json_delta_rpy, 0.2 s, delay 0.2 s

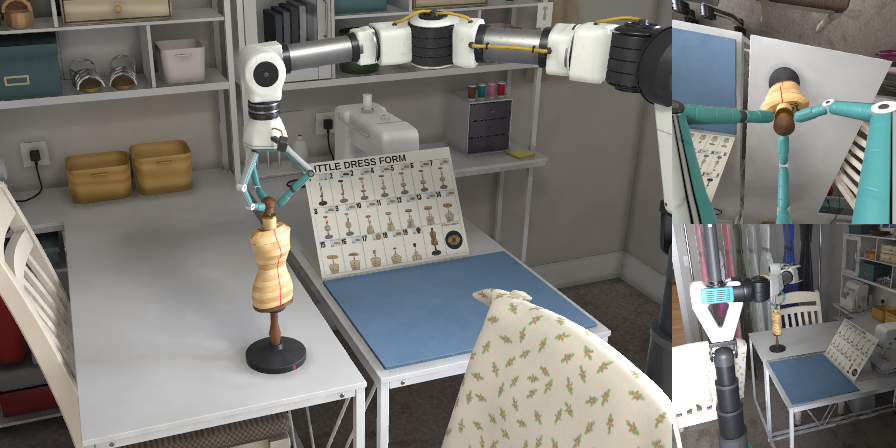R 650 -466 1090, 0 0 -100, 93 -36 0, 31, tips 0 -21 167, 19 11 167, -19 10 167. Base. Camera 1000 980 1698, -30 -87 -39, -95 33 -1

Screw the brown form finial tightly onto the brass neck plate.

{"arm": {"grip": 0.05, "thumb": {"thumb_x": 0.0, "thumb_y": 2.5, "thumb_z": 0.0}, "index": {"index_x": -2.0, "index_y": -1.6, "index_z": 0.1}, "middle": {"middle_x": 2.1, "middle_y": -1.0, "middle_z": 0.0}}}
